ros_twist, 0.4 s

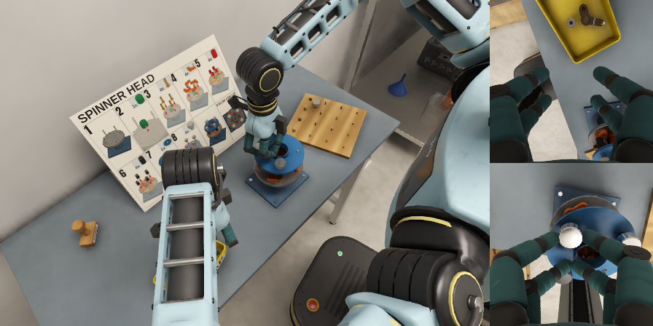R 414 36 160, -9 0 -100, -1 -100 0, 21, tips 17 -19 130, 19 18 130, -19 7 128, -19 -6 128. L 386 275 175, 0 0 -100, 91 -42 0, 46, tips 19 31 131, 19 -31 131, -19 -32 131, -19 31 131. Base. Camera 184 406 739, 36 -44 -82, -82 -57 -5

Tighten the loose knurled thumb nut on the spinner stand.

right_twist: {linear: {x: 0.001, y: -0.054, z: 0.053}, angular: {x: 0.00, y: 0.00, z: 0.29}}
right_gripper: {position: 0.034}
right_thumb: {thumb_x: 0.002, thumb_y: -0.010, thumb_z: 0.003}
right_index: {index_x: 0.000, index_y: 0.011, index_z: 0.001}
right_middle: {middle_x: 0.000, middle_y: 0.035, middle_z: 0.006}
right_ring: {ring_x: 0.000, ring_y: -0.039, ring_z: 0.007}
left_twist: {linear: {x: 0.000, y: 0.000, z: 0.000}, angular: {x: 0.00, y: 0.00, z: 0.00}}
left_gripper: {position: 0.046}
left_thumb: {thumb_x: 0.000, thumb_y: 0.000, thumb_z: 0.000}
left_index: {index_x: 0.000, index_y: 0.000, index_z: 0.000}
left_middle: {middle_x: 0.000, middle_y: 0.000, middle_z: 0.000}
left_ring: {ring_x: 0.000, ring_y: 0.000, ring_z: 0.000}
cmd_vel: {linear: {x: 0.000, y: 0.000}, angular: {z: 0.000}}
